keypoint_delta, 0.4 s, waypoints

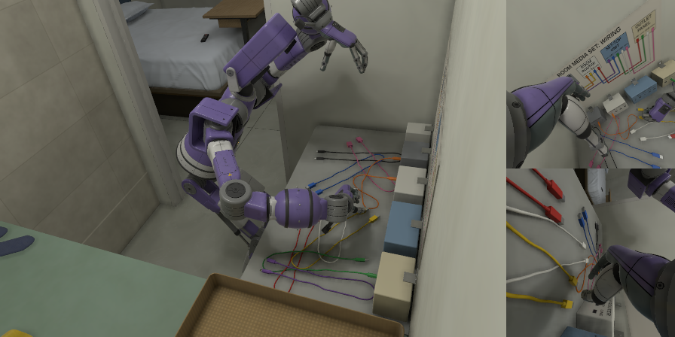R 217 957 939, 69 69 22, -25 -5 97, 14, tips 15 26 124, 15 68 125, 6 44 75, -10 40 66. L 193 533 1106, 0 100 0, -92 0 38, 96, tips 15 12 123, 21 -106 124, 4 -106 125, -13 -107 122. Base. Camera 1015, -9 62 78, 99 15 0

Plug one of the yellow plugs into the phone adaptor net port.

R505527492504488535487488538t500500500i500500500m500500500r500500500 L500500500
